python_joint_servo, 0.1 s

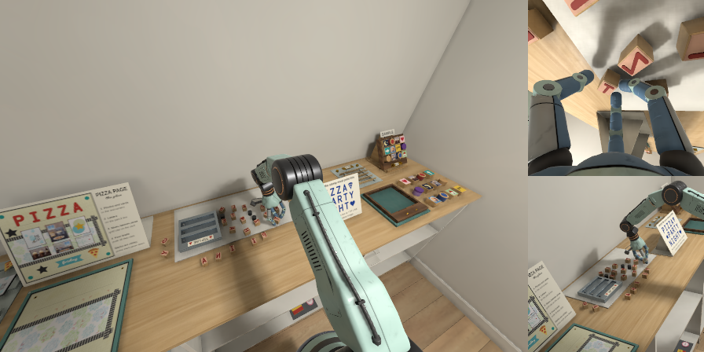R joints 4 56 70 -15 65 54, 548 -100 32, -28 -23 -93, 64 -77 0, 31, tips 0 -44 146, 12 7 147, -12 7 146. Torso joints 311. Base. Camera 49 177 736, 73 -30 -62, -38 -93 0
arm.servo_j([0.069, 0.980, 1.228, -0.267, 1.132, 0.950])
arm.gripper.move(0.031)
arm.move_thumb(0.000, -0.044, 0.146)
arm.move_index(0.012, 0.007, 0.147)
arm.move_middle(-0.012, 0.007, 0.146)
torso.move(0.311)
base.move(0.000, 0.000, 0.000)

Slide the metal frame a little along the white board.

arm.servo_j([0.069, 0.956, 1.234, -0.265, 1.148, 0.945])
arm.move_index(0.012, 0.008, 0.147)
